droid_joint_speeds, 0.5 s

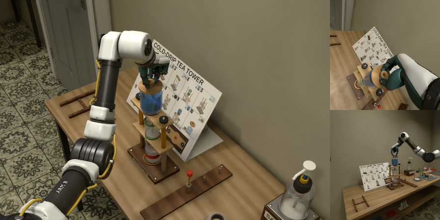R joints 67 3 73 -6 -102 8, 653 -276 382, 0 0 -100, 97 -23 0, 17, tips 15 29 124, 24 61 125, 5 62 125, -10 42 56, -22 42 51. Torso joints 379. Base. Camera -295 -519 1148, 73 15 -67, 21 -98 0

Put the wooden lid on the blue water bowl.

[-0.03, 0.00, 0.01, 0.01, 0.03, 0.01, 0.97, -0.002, 0.000, 0.002, 0.000, 0.000, 0.000, 0.000, 0.000, 0.000, 0.001, 0.002, -0.001, 0.000, 0.000, 0.000, 0.000, 0.000, 0.000, 0.000]
